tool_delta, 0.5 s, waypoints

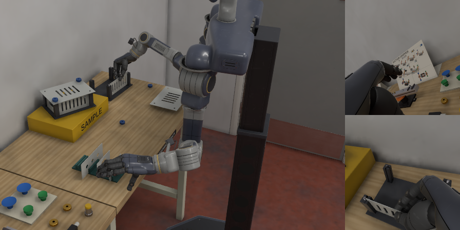R -229 1068 2010, -14 80 -58, -90 15 42, 0, tips 15 39 124, 21 51 125, 4 52 125, -13 52 122, -27 50 109. L -144 933 1091, -64 77 -5, 76 64 7, 96, tips 15 12 123, 21 -106 124, 4 -106 125, -13 -107 122, -28 -104 102. Base. Camera 2009, 2 54 84, 100 -4 0

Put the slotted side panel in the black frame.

R495501506507501506503t500497501i500503500m500503500r500503500l499502500 L499500500499502499500 B500500500
